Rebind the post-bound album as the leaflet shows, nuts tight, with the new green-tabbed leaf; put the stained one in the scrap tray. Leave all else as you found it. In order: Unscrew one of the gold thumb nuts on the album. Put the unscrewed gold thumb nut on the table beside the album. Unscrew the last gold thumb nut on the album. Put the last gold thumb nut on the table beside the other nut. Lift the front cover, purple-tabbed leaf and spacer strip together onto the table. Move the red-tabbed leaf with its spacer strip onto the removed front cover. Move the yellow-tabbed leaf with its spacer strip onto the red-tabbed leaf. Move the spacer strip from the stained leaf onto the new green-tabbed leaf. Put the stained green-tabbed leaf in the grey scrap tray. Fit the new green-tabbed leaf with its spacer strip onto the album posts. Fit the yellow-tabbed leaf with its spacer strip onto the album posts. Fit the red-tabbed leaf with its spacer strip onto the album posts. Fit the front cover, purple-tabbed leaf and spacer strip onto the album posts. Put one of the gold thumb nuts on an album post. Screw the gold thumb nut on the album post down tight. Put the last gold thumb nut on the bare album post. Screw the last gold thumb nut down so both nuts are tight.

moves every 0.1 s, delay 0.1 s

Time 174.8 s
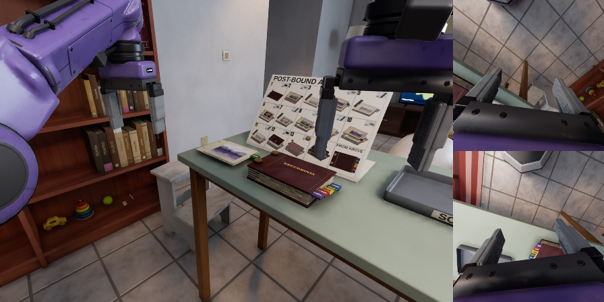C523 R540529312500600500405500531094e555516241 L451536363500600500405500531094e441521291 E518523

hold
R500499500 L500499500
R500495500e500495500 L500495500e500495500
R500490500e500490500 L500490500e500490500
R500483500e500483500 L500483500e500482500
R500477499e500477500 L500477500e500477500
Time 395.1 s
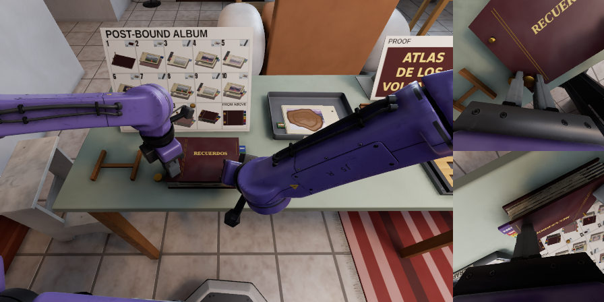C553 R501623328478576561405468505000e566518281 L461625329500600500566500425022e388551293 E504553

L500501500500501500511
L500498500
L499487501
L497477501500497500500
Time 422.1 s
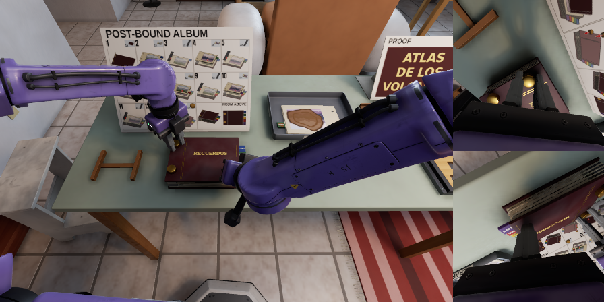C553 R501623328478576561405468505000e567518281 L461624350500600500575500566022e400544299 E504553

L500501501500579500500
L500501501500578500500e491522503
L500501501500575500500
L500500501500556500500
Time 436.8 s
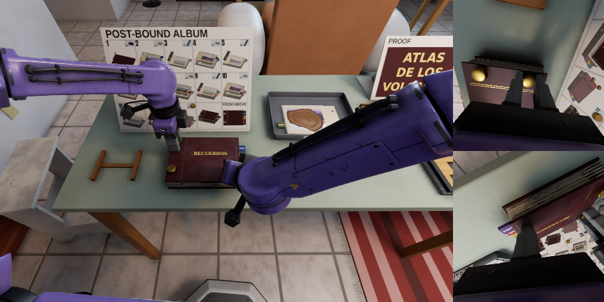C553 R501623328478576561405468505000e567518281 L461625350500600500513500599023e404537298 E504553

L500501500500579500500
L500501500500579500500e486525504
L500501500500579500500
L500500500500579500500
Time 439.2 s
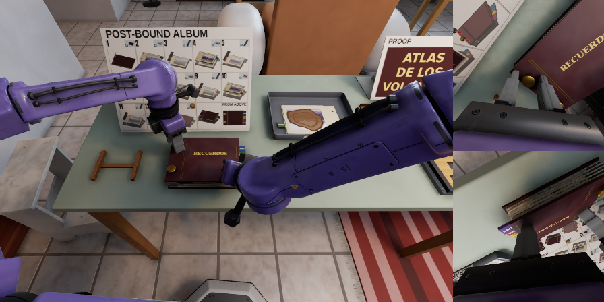C553 R501623328478576561405468505000e567518281 L461625350500600500556500417036e394558301 E504553

hold
L500501500500497500500
L500501500500477500500
L500501500500454500500
L500500500500435500500e504485498
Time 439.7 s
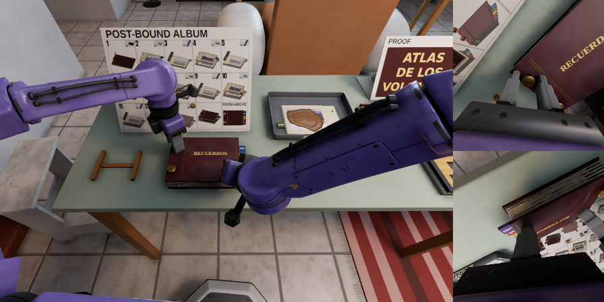C553 R501623328478576561405468505000e567518281 L461625350500600500559500420033e394557301 E504553

L500500501500425500500
L500500501500422499500
L500500501500420500500e508480498
L500500501500420500500
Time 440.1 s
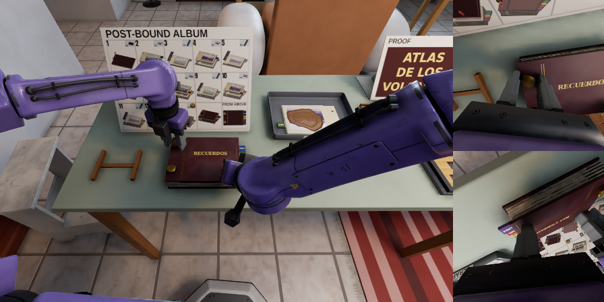C553 R501623328478576561405468505000e567518281 L461625350500600500597500477033e396552300 E504553

L500500500500419500500
L500500500500419500500e511478497
L500500500500419500500
L500500501500420500500
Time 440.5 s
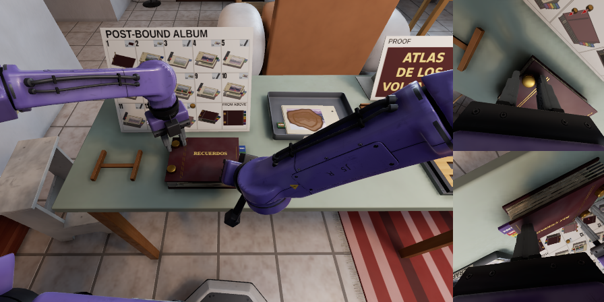C553 R501623328478576561405468505000e566518281 L461625350500600500582500557033e399546299 E504553

L500500501500420500500e516476496
L500500501500420500500
L500500501500419499500
L500500501500419499500e521475494
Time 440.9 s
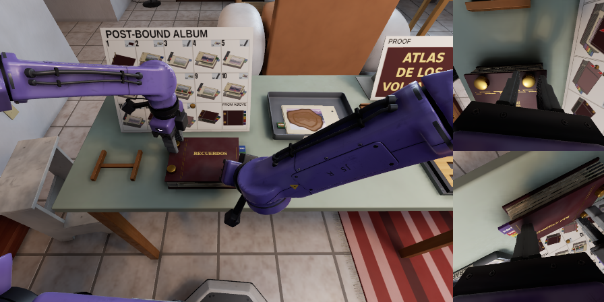C553 R501623328478576561405468505000e566518281 L461625350500600500514500599033e403539298 E504553

L500500501500422500500
L500500501500436500500
L499500501500453500500
L499500501500472500500
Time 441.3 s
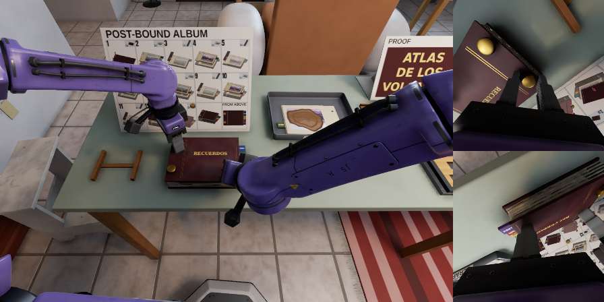C553 R501623329478576561405468505000e566518281 L461625350500600500438500578033e410531296 E504553

hold
hold
L500500501500498500480
hold
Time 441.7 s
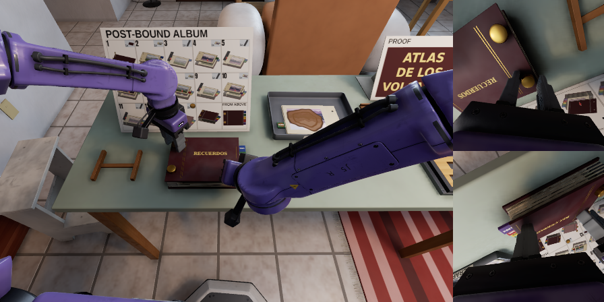C553 R501623328478576561405468505000e566518281 L461625350500600500421500561033e413528296 E504553

R501504500 L500500501
hold
L500500501500501500500
L500500501500508500500
L500500501500517500500e491508502
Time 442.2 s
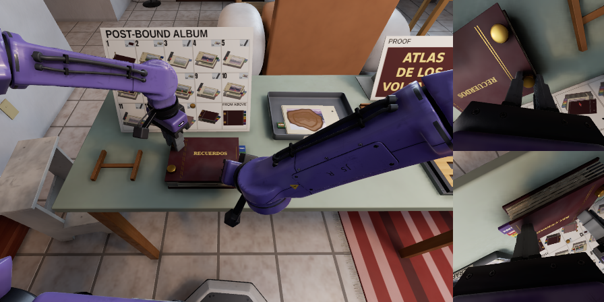C553 R501623329478576561405468505000e567518281 L461625350500600500421500561023e413528296 E504553

L500500501500535500500
L500500500500551500500
L500500500500562500500
L500500500500568500500e479524506
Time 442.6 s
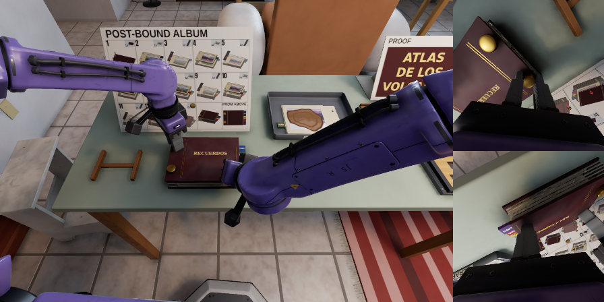C553 R501623328478576561405468505000e567518281 L461625350500600500446500584023e410531296 E504553

L500500500500570500500
L500500500500571500500
L500500500500572500500e483524505
L501500500500572500500
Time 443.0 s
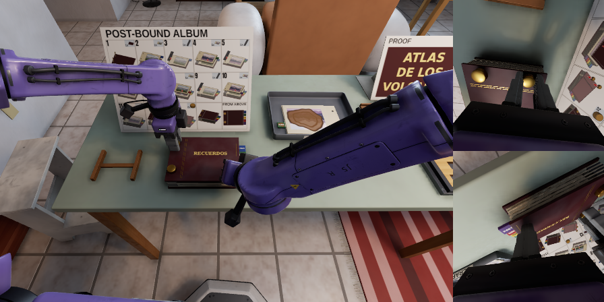C553 R501623328478576561405468505000e567518281 L461625350500600500514500599023e404538298 E504553

L501501500500572500500
L501501500500571500500e488523504
L500501500500571500500
L500501500500572500500
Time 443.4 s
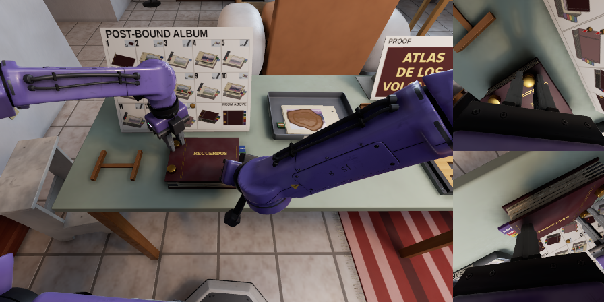C553 R501623328478576561405468505000e567518281 L461625350500600500577500564023e400544299 E504553

L500501500500572500500e490522503
L500501500500572500500
L500501500500571500500
L500501501500568500500
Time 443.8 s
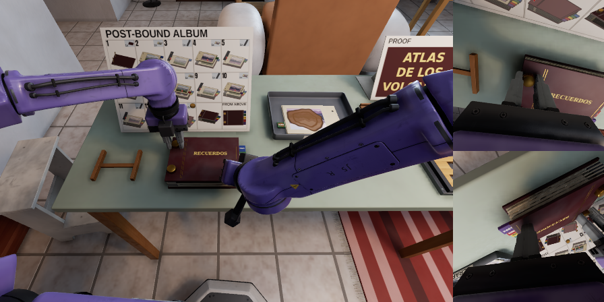C553 R501623328478576561405468505000e567518281 L461625350500600500600500496024e397551300 E504553

L500501501500551500500
L500501501500531500500
hold
hold
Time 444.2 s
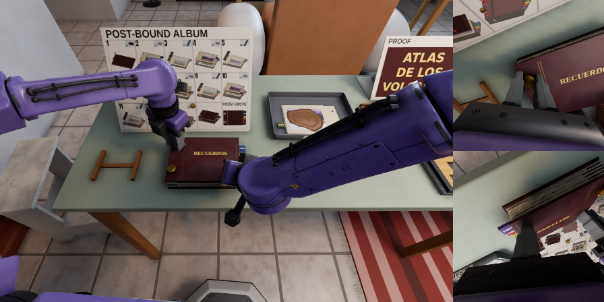C553 R501623329478576561405468505000e567518281 L461625350500600500585500447023e396554301 E504553

hold
hold
L500500500500523500500e498508501
L500500500500541500500
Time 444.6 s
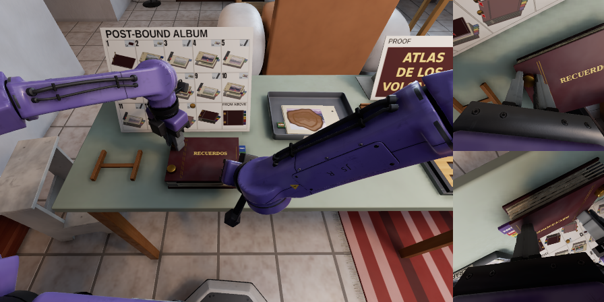C553 R501623329478576561405468505000e567518281 L461625350500600500584500445022e395555301 E504553

L500500501500542500500
L500500501500529500500
hold
hold
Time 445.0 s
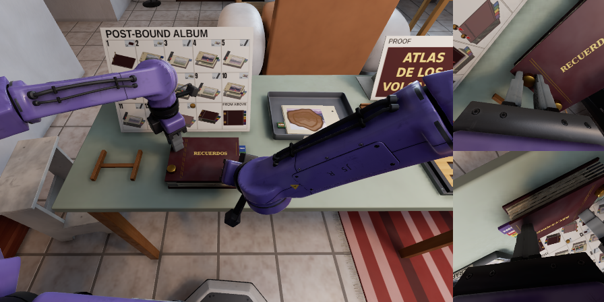C553 R501623328478576561405468505000e567518281 L461625350500600500558500418023e395557301 E504553

hold
hold
L500500500500500500514
L500500500500500500510
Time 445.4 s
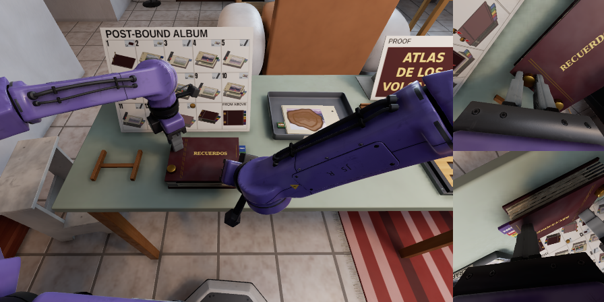C553 R501623329478576561405468505000e567518281 L461625350500600500556500417025e395558301 E504553

hold
hold
L500499501
L500489499
L500480498500498500500
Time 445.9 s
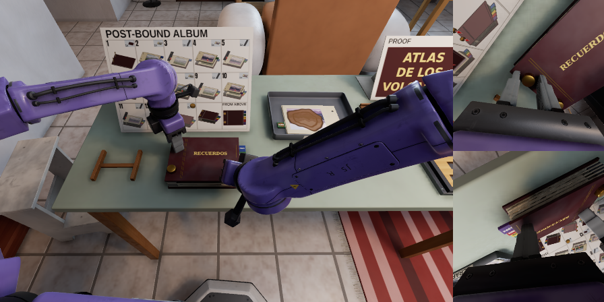C553 R501623328478576561405468505000e567518281 L461625350500600500556500417033e394557301 E504553

L501478497500485500500e499489496
L501484496500470500500e500488496
L501491495500453500500e501486496
L500496493499442500500e501484495
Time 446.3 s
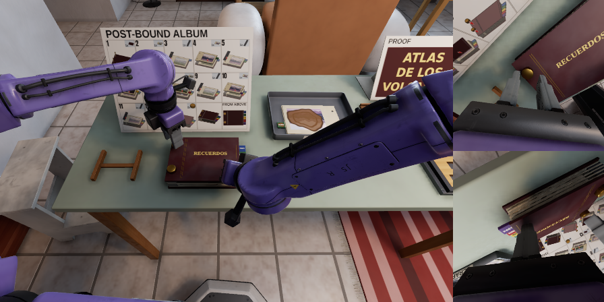C553 R501623329478576561405468505000e567518281 L461619349500600500569500427033e394555300 E504553

L500498492500436500500
L500500491500433500500
L500500490500431500500
L500500490500431500500e503480492
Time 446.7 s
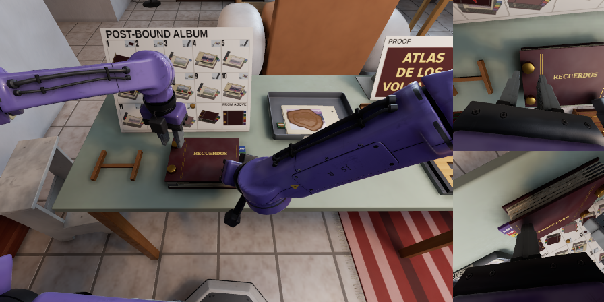C553 R501623329478576561405468505000e567518281 L461618347500600500599500484033e394550298 E504553

L500500490500430500500e504480492
L500500490499431500500e505480492
L501500490499430499500e507478492
L500500490500431500500e507477491
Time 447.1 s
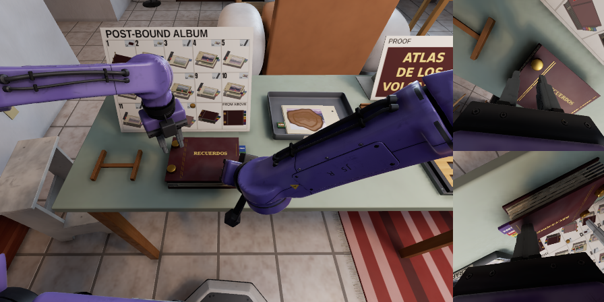C553 R501623329478576561405468505000e567518281 L461618343500600500585500553033e395543296 E504553

L501500490500431500500
L500500490500431500500
L500500490500431500500
L500500490500430500500e514474488
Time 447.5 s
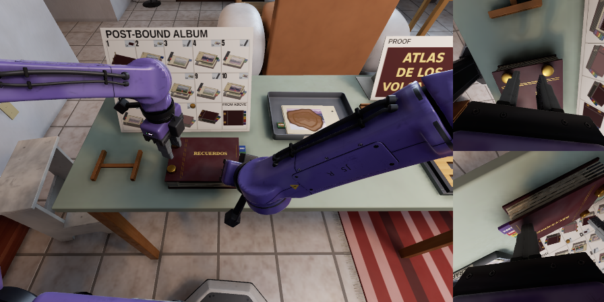C553 R501623329478576561405468505000e567518281 L461618340500600501529500596033e398536293 E504553

L500500490500430500500e515475488
L500500490499430499500
L500500491499431499500
L500500490499431499500
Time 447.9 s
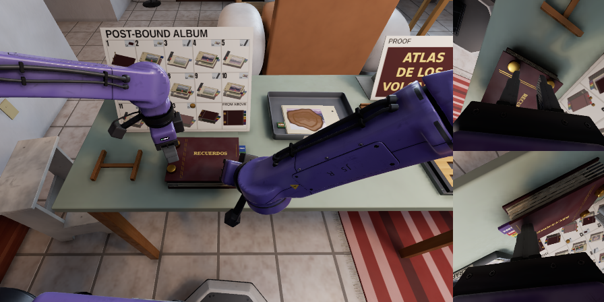C553 R501623329478576561405468505000e567518281 L461618337500600500458500591033e402528289 E504553

L500500491500431500500e526472485
L500500490500431500500e529473484
L500500490500431500500e530474483
L500500490500431500500e533475483
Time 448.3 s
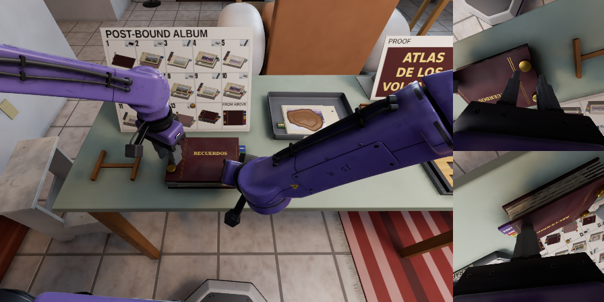C553 R501623329478576561405468505000e567518281 L461618334500600500409500541033e410520285 E504553

L500500491500432500500e534477482
L500500492500435500500
L500500492500442500500
L500500493500452500500
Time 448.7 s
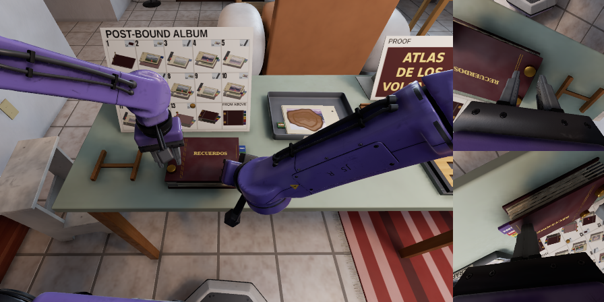C553 R501623329478576561405468505000e567518281 L461618331500600500404500472033e419512279 E504553

L500500496500467500500
hold
hold
hold
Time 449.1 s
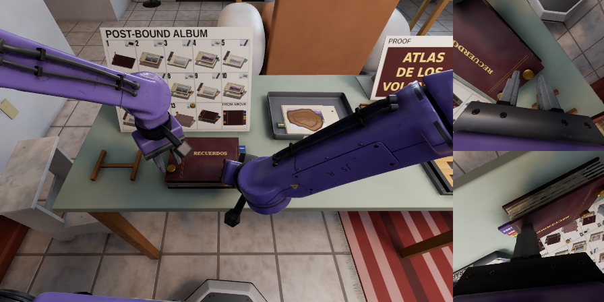C553 R501623329478576561405468505000e567518281 L461618329500600501419500441033e427509276 E504553

hold
hold
L500508500
L500515500499500500500
L500520500
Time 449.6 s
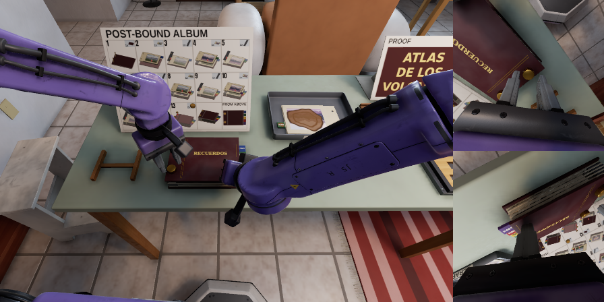C553 R501623329478576561405468505000e567518281 L461619329500600501420500440033e427509275 E504553

L500519500
L500514501
hold
hold
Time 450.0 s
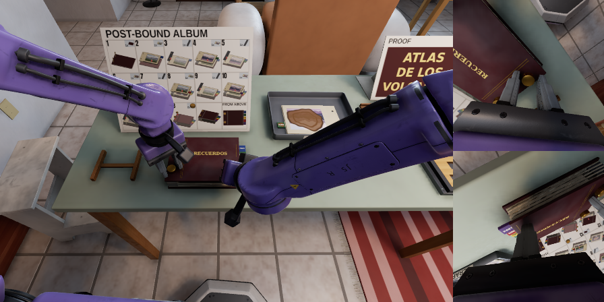C553 R501623328478576561405468505000e567518281 L461624329500600500420500440033e429510279 E504553

hold
L501501500
L501501500500500500480
hold
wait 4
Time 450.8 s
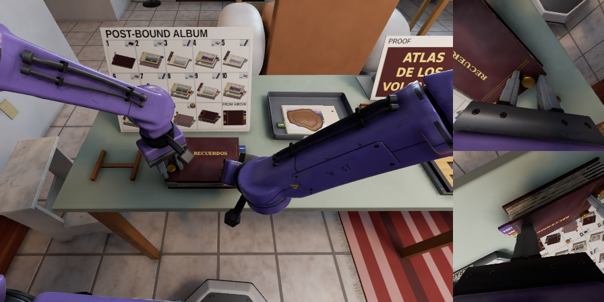C553 R501623329478576561405468505000e567518281 L461625329500600500420500440033e429511279 E504553

hold
hold
L500500501500513500500e488503503
L500500501500535500500
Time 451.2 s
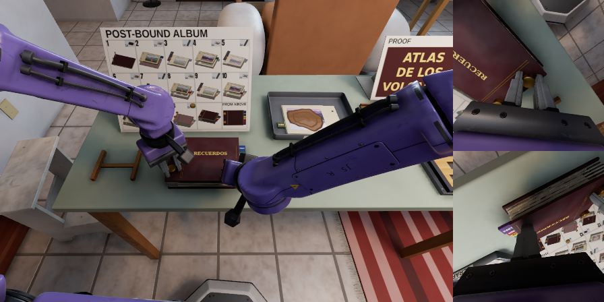C553 R501623329478576561405468505000e567518281 L461625329500600500420500440023e429511279 E504553

L500500501500557499500
L500500501500571499500
L500500501500577499500e456522513
L500500501500580500500
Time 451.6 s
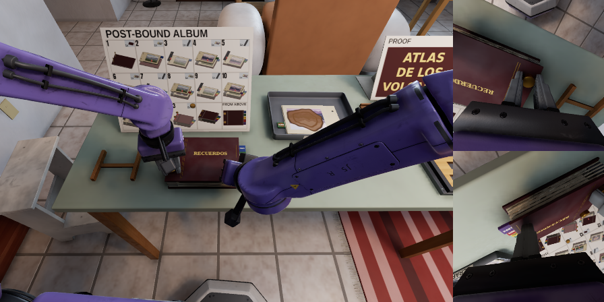C553 R501623328478576561405468505000e567518281 L461625329500600500401500489024e422513282 E504553

L500500501500581500500e457528514
L500501501500581500500
L500501501500581499500
L500501501500581499500e465533511
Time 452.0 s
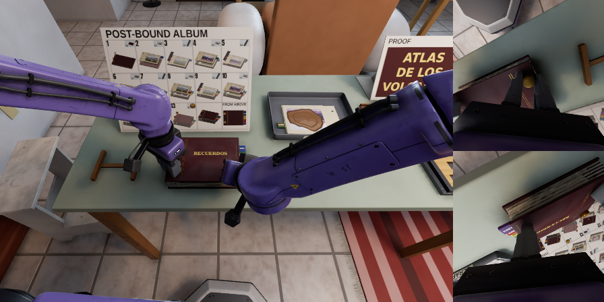C553 R501623328478576561405468505000e567518281 L461625329500600500425500567024e409521286 E504553

L500501500500581499500
L500501500500581500500
L500501500500581500500e475532508
L501501500500581500500
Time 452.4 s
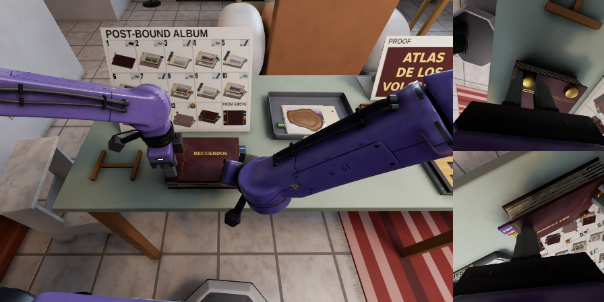C553 R501623328478576561405468505000e567518281 L461625329500600500499500600023e400530289 E504553

L501500500500581500500
L500500500500581500500
L500500500500581500500e484527505
L500501500500582500500
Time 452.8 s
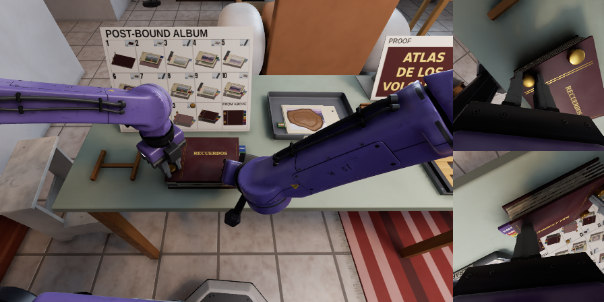C553 R501623328478576561405468505000e567518281 L461625329500600500573500568024e394538291 E504553

L500501500500582500500
L500501501500581500500e489525504
L500501501500569500500
L500501501500547499500
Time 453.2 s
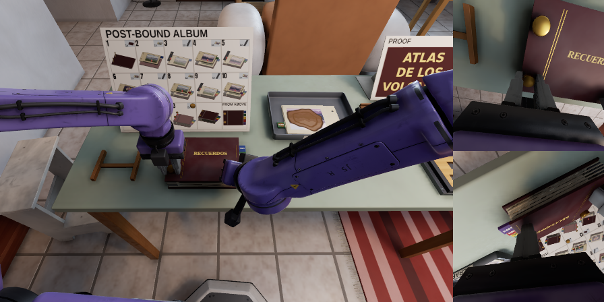C553 R501623328478576561405468505000e567518281 L461625329500600500600500491024e390546292 E504553

hold
hold
hold
hold
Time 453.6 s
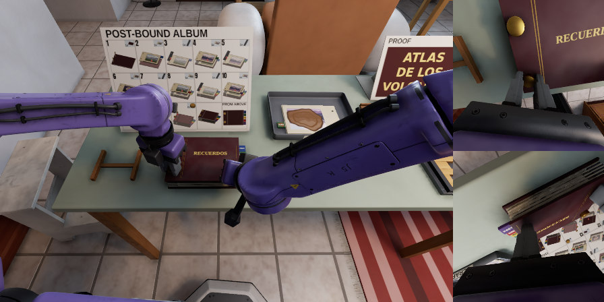C553 R501623329478576561405468505000e567518281 L461625329501600500593499463023e388549293 E504553

hold
L500501500500522501500
L500501500500541501500
L500500500500542500500
L500500501499529500500
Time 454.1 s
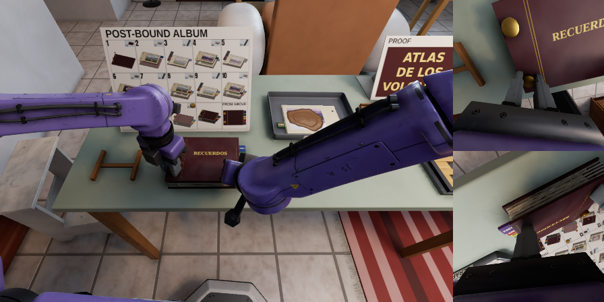C553 R501623329478576561405468505000e567518281 L461625329500600500586500449023e388550293 E504553

hold
hold
hold
hold
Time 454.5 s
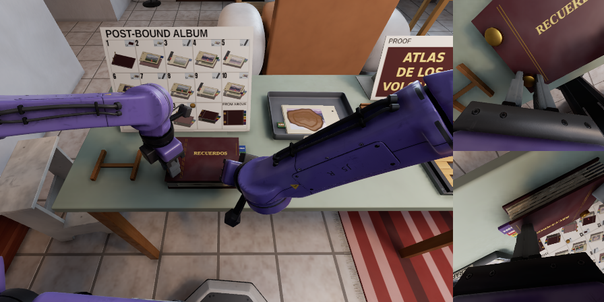C553 R501623328478576561405468505000e567518281 L461625329500600499571500430023e388551293 E504553

L500500501500500500518
hold
hold
hold
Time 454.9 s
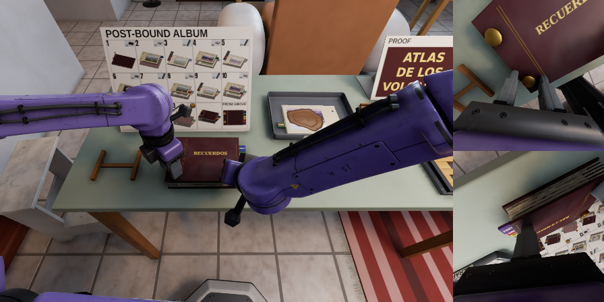C553 R501623329478576561405468505000e567518281 L461625329500600499571500429041e388551293 E504553

R501502500 L500499500
R501492498 L500488500
R503480495498500499540 L500474501
R511467489495500498540 L496458505e497488491
R522458484490500496540e533479459 L490447511500500500520
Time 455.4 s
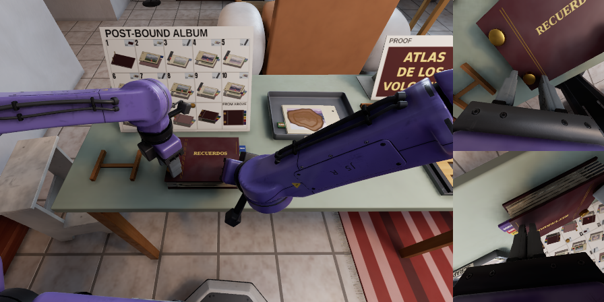C553 R502620327478577560405469506022e567517278 L461621329500600499571499430041e388550292 E504553

R537459479485500494523e552487458 L480444521
R551465477481500493500e572504465 L472446530500500500500
R563474476478500493500e583520471 L471454533
R571481475477500492500e588536475 L474463529
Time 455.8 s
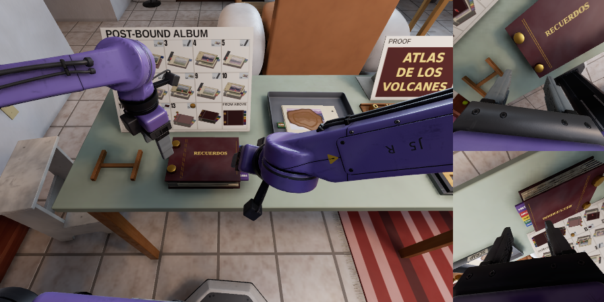C553 R513608322483585549404475510060e580512267 L455605336500600500571499429061e386547289 E504553

R575485475476499492500e584547477 L482476520
R576488475477499492500e575553477
R568490477479499493500e561552479
R557492481482500494500e544542481 L498498502
